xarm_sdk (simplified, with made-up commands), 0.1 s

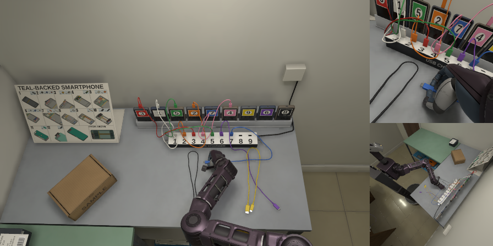R 234 -616 -3, 36 -9 -93, -25 -97 0, 3, tips 15 27 89, 15 49 90, 6 37 59, -8 33 53, -17 32 48. Base. Camera 324 -77 1240, -1 -52 -85, -98 15 -8
arm.set_servo_cartesian([234.3, -616.0, -3.4, -179.9, -21.6, -14.4])
arm.set_gripper_position(31)
arm.move_thumb(15.5, 27.3, 89.1)
arm.move_index(15.4, 48.8, 90.4)
arm.move_middle(5.7, 36.9, 58.8)
arm.move_ring(-8.1, 33.3, 52.9)
arm.move_little(-17.4, 32.5, 47.8)
base.move(0.0, 0.0, 0.0)

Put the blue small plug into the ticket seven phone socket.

arm.set_servo_cartesian([234.9, -616.1, 8.3, -179.8, -21.6, -14.5])
arm.set_gripper_position(6)
arm.move_thumb(15.5, 34.8, 86.6)
arm.move_index(16.3, 41.3, 87.9)
arm.move_middle(5.7, 36.9, 56.1)
arm.move_ring(-8.1, 33.4, 51.2)
arm.move_little(-17.0, 33.1, 46.0)
base.move(0.1, 0.0, 0.0)
